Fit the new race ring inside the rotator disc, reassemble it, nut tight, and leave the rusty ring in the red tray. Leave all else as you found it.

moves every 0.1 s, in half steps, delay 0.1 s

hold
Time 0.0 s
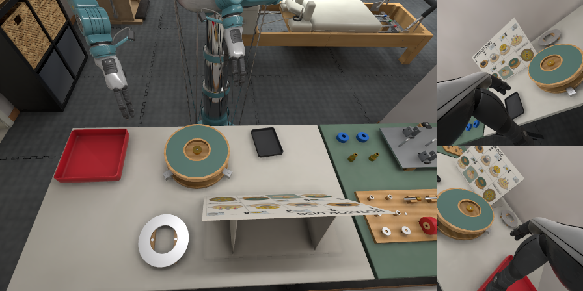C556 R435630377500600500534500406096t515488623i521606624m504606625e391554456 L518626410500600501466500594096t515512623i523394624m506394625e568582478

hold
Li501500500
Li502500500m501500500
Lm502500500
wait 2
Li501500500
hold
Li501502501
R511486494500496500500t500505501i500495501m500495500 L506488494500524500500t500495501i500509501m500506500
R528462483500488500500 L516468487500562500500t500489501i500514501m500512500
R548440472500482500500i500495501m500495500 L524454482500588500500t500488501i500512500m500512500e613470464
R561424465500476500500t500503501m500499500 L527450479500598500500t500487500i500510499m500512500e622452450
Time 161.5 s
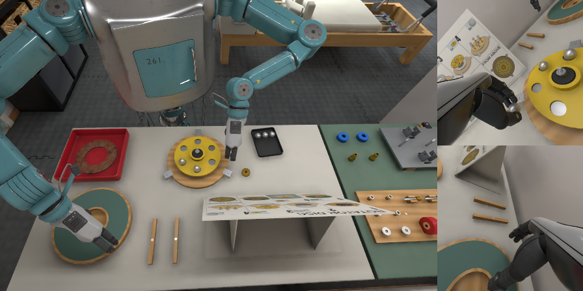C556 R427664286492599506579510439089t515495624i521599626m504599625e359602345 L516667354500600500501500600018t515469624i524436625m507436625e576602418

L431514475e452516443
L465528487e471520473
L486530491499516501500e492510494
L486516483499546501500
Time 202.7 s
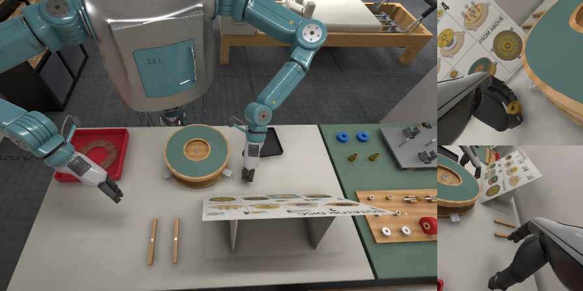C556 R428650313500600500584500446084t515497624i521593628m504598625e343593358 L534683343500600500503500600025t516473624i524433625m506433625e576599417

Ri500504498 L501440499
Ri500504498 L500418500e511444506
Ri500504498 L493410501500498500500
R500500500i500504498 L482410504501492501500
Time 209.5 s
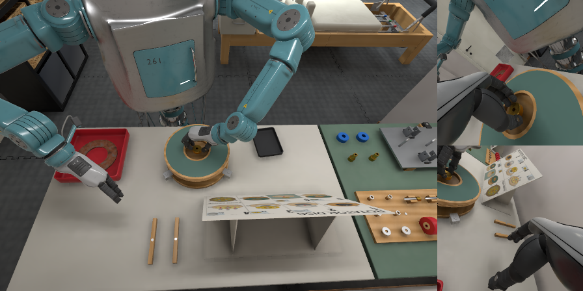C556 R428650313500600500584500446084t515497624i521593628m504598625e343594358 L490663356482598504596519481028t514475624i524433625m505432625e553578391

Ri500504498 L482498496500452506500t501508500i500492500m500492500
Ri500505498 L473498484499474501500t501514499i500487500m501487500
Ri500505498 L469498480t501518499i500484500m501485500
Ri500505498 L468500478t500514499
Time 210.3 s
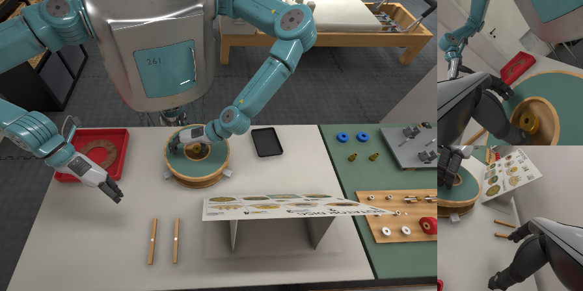C556 R428650313500600500584500446084t515497624i521593628m504598625e343594358 L481662351478598498597522508075t513504623i524414625m506414625e555579392

Ri500504498 L473498515t504491501
R499500501i501504498 L479498524t508490501
Ri501504498 L488500525t511491501
Ri501505498 L495500530t515492501
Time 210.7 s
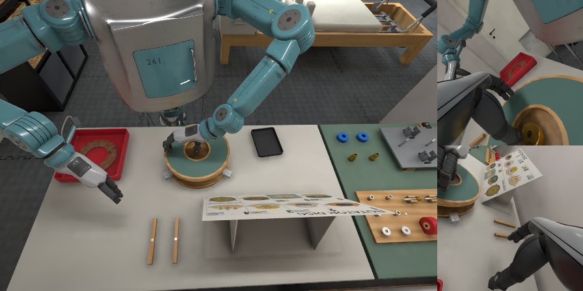C556 R428651313500600500584500446084t515497624i521593628m504598625e343594358 L477662353478597498597522507067t504496623i524414625m506414625e553578391

Ri500505498 L503500531t518495501
Ri500505498 L512500527t518501501
Ri500504498 L521502516t511505501
Ri500504498 L520502506t501505501
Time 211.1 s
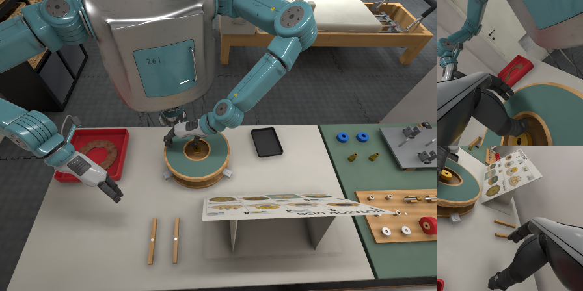C556 R428650313500600500584500446084t515497624i521593628m504598625e343594358 L478662358478597499597522507059t522488624i524414625m506414625e555577392

Ri500504498 L517502500t494504501
Ri500504498 L517500495t492503500
Ri500504498 L517500489t491503500
Ri500504498 L516500482t491503499
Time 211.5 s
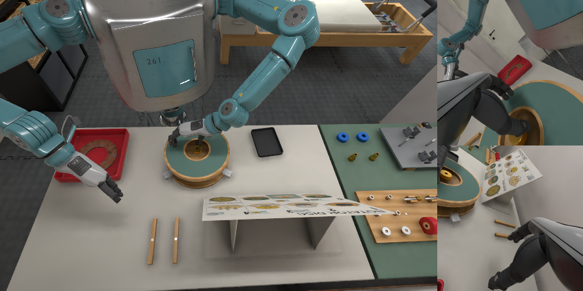C556 R428650313500600500584500446084t515497624i521593628m504598625e343594358 L480662358477597499597523508061t522490625i524414625m506414625e557577394

Ri500504498 L510500476t489503499
Ri500504498 L503500472t487503499
Ri501505498 L495500472t486499500
Ri501505498 L485500476t486494500
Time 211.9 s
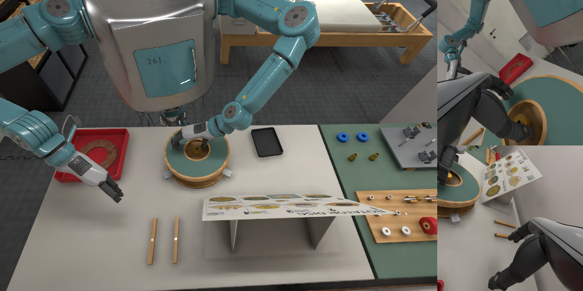C556 R429650313500600500584500446084t515497624i521593628m504598625e343594358 L483662355478598499597522509071t519500624i524414625m506414625e557578394

Ri501505498 L478500483t490491500
Ri500504498 L476500493t497489500
Ri500504498 L479500501t502490500
Ri500504498 L482500507t505493500
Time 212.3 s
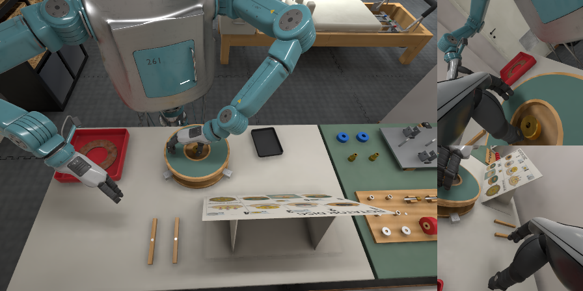C556 R428651313500600500584500446084t515497624i521593628m504598625e343594358 L480662352478597499597522508066t505495623i524414625m506414625e554578392

Ri500504498 L483500514t507495501
Ri500504498 L489500517t508498501
Ri500504498 L491502517t510500501
Ri500504498 L497502511t511502501
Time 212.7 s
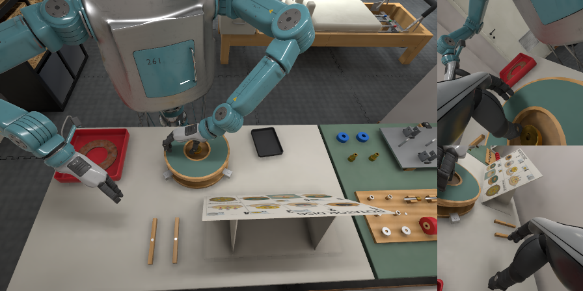C556 R428651313500600500584500446084t515497624i521593628m504598625e343594358 L476662354478597498597522507057t508486623i524414625m506414625e553578391

Ri500505498 Lt511505501
Ri500505498 Lt509507501
Ri500505498 Lt507509501
Ri501504498 Lt505510500
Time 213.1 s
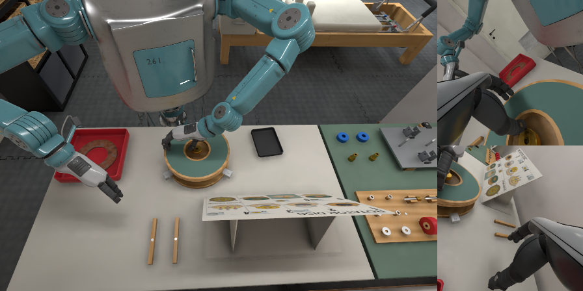C556 R428651313500600500584500446084t515497624i521593628m504598625e343594358 L476662354478597499597522507057t517485624i524414625m506414625e553578391

Ri501504498 Lt503511500
Ri501504498 Lt502512500
Ri500504498 L504504501t500513500
Ri500504498 Lt499514499
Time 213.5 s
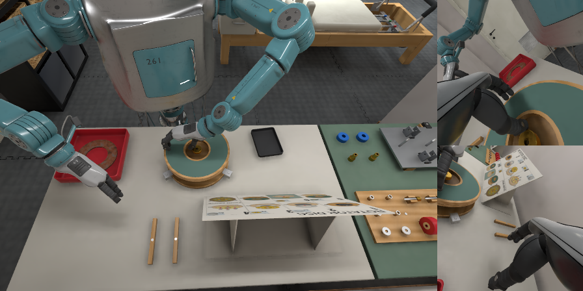C556 R428651313500600500584500446084t515497624i521593628m504598625e343594358 L475662355478597499597522508058t519487625i524414625m506414625e553578391

Ri500504498 Lt498514499
Ri500504498 L507504504t498515499
Ri500505498 L510504513t498516499
Ri500505498 L515504516t498516498
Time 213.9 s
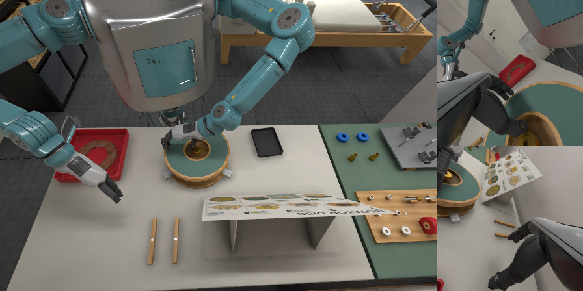C556 R428651313500600500584500446084t515497624i521593628m504598625e343594358 L475661355477597499597523508060t517489625i524414625m506414625e553578391

Ri500505498 L520504514t498517498
Ri500504498 L524504507t497517498
Ri500504498 L525506500t494515498
Ri500504498 L524504493t493510498
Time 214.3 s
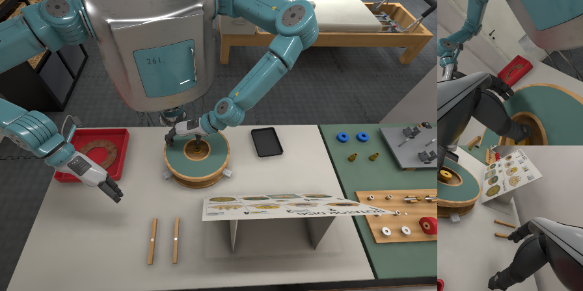C556 R428650313500600500584500446084t515497624i521593628m504598625e343594358 L478662359478597499597522508070t519499624i524414625m506414625e556577393

Ri501504498 L521502490t493504499
Ri501504498 L516500487t494498500
Ri500504498 L510502485t497494500
Ri500504498 L506500480t498492500
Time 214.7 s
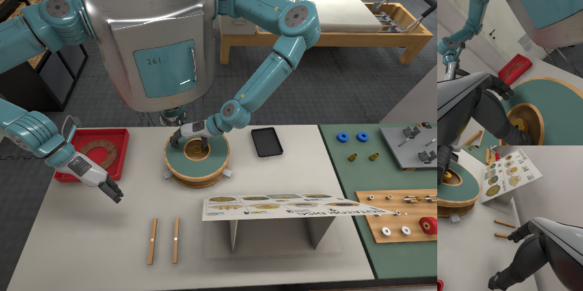C556 R428650313500600500584500446084t515497624i521593628m504598625e343594358 L482662357478597499597522508076t513505623i524414625m506414625e558577394

Ri500504498 L499500479t499491500
Ri500505498 L492500480t500490500
Ri500505498 L485500484t500490500
Ri500505498 L477500491t501490500
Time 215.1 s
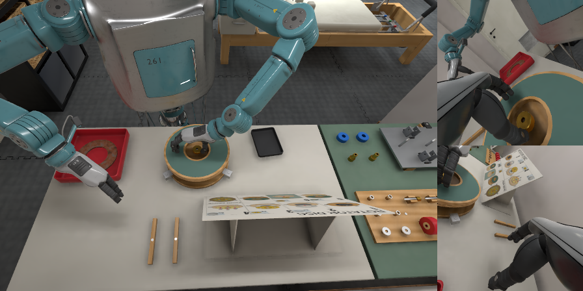C556 R429650313500600500584500446084t515497624i521593628m504598625e343594358 L483662352478598498597522508070t512499623i524414625m506414625e556578393

Ri501504498 L475498497
Ri501504498 L474498505t505493500
Ri500504498 L479500513t507494501
Ri500504498 L481500518t509495501
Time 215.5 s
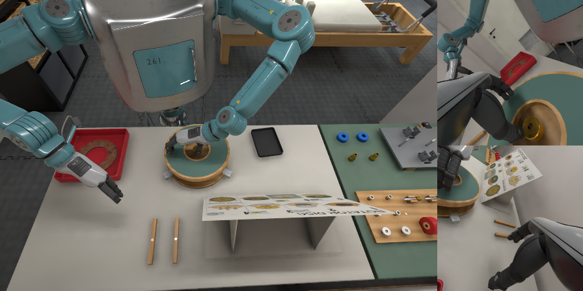C556 R428651313500600500584500446084t515497624i521593628m504598625e343594358 L479662351478597498597522507064t509492623i524414625m506414625e553579391

Ri500504498 L487500524t510497501
Ri500504498 L494502525t511500501
Ri500504498 L501502524t510504501
Ri500505498 L508502520t507506501
